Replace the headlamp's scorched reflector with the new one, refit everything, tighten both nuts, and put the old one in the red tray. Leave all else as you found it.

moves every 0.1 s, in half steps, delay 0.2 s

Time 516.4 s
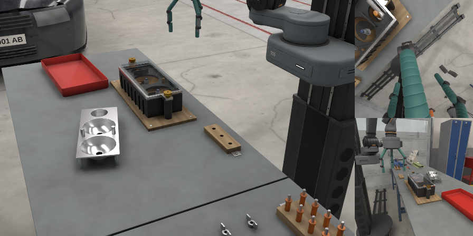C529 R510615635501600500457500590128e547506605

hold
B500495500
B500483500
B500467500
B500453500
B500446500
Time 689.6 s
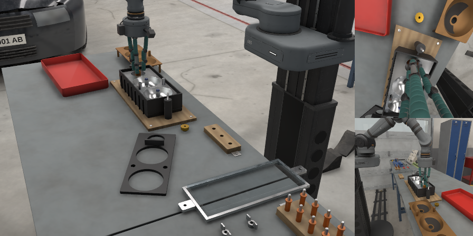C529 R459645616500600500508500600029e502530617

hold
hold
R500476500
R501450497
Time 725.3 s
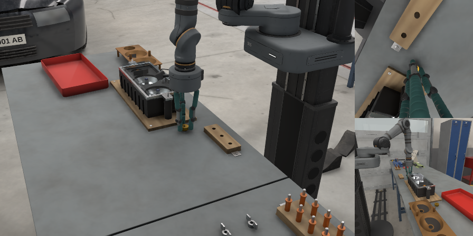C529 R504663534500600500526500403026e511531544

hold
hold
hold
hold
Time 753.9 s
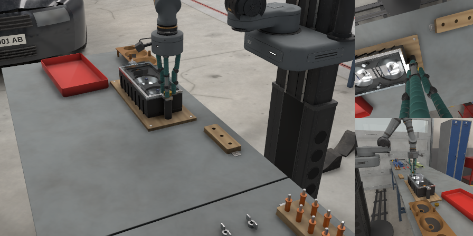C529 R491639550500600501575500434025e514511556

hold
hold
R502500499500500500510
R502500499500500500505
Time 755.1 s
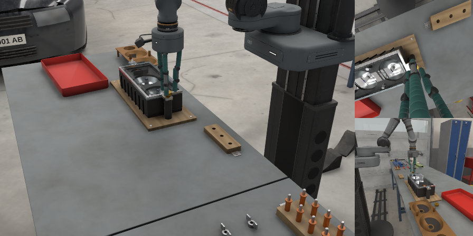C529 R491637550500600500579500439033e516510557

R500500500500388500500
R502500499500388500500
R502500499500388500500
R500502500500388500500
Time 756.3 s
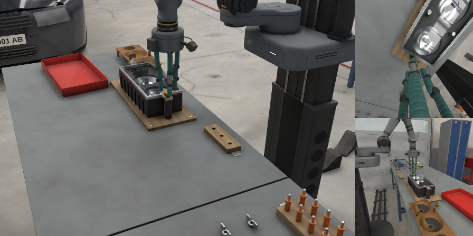C529 R491637550500600500471500596037e514510562

R500500500500388500500
R500500500500388500500
R499500498500388500500
R500500500500388500500
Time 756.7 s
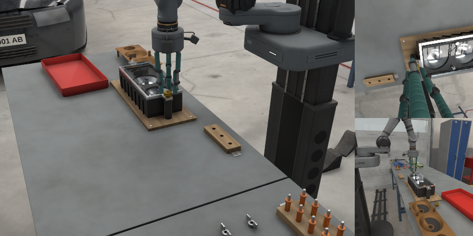C529 R491637550500600500405500532037e514510565

R500500500500388500500
R500500500500388500500
R500502500500388500500
R500508500500388500500
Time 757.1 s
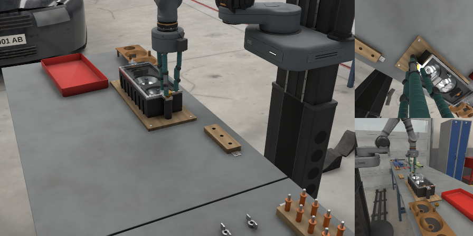C529 R491637550500600500413500451037e514511566

R500512500501406502500
R500512500501436502500
R502508499500464500480
R500504500500486500500
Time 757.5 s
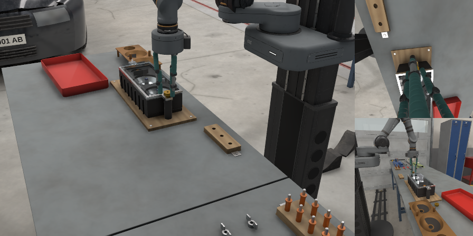C529 R491639550500600500463500407037e513513566

hold
R500500500
hold
hold
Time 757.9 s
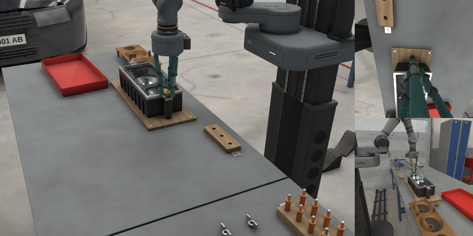C529 R490639550500600500469500405026e513513566

R504500499499500498500
hold
R506500498500528500500
R506500498499574498500
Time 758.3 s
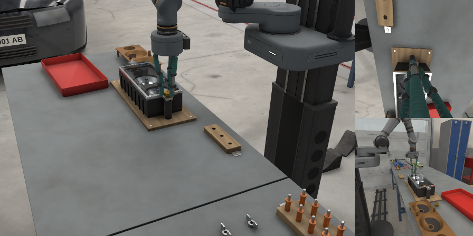C529 R490639550500600500470500405025e513513567

R506500498499608498500
R506500498499618498500
R506500498499620498500
R506500498497620499500
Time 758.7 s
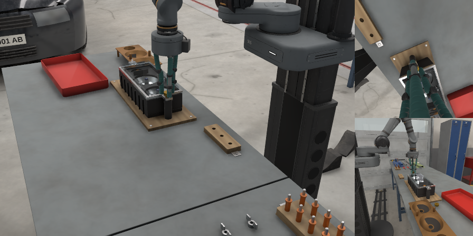C529 R490639550499600500423500437025e513513566

R506500498497620499500
R506500498497620499500
R506500498497622499500
R505500496497622499500
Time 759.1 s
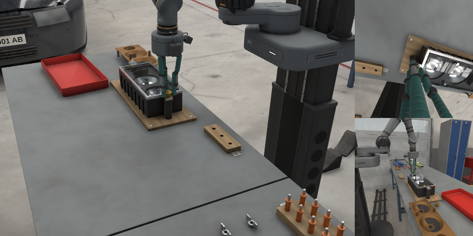C529 R490639550499600501405499530025e512512563

R503500497497620499500
R503500497497620499500
R503500497496622500500
R503500497496620501500
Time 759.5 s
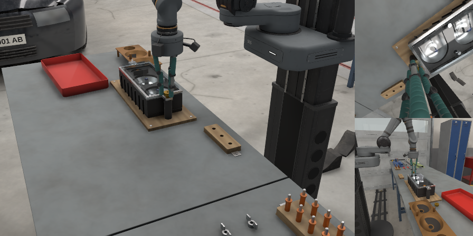C529 R491639550500600501464499593025e512511561

R503500497498620501500
R503500497497622499500
R503500497497622499500
R503500497499624498500
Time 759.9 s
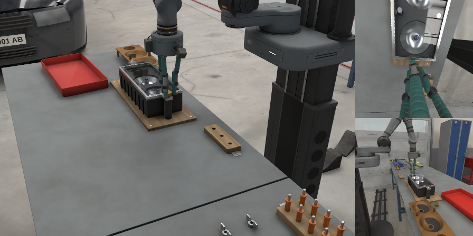C529 R491639550500600500549500587025e512511560

R501500497500626500500
R501500497500626500500
R502500499498628501500e502500499
R503500501497630499500
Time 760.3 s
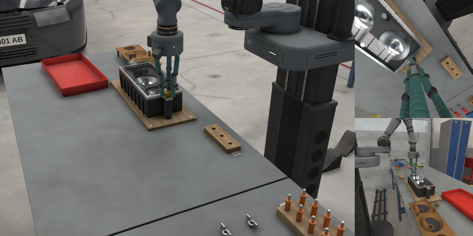C529 R491639550500600501598500520026e513511557

R504500499497630499500
R503500497500630500500
R501498497500602500500
R500498500499556498500
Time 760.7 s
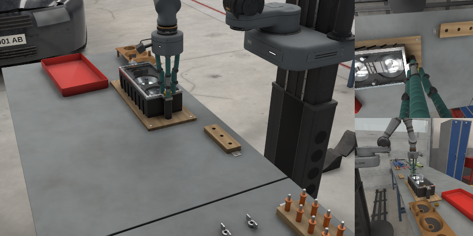C529 R491639550499600500578501437026e513511556

R504498500499522498500
hold
hold
hold
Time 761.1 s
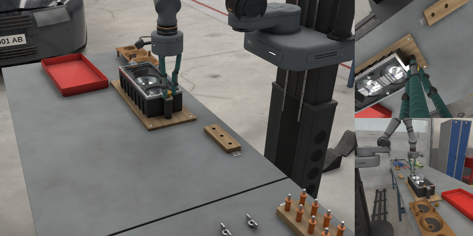C529 R491639550499600500560500420025e514511556

R504498499499502498510
R504498499499502498505
hold
R503500501500500500500
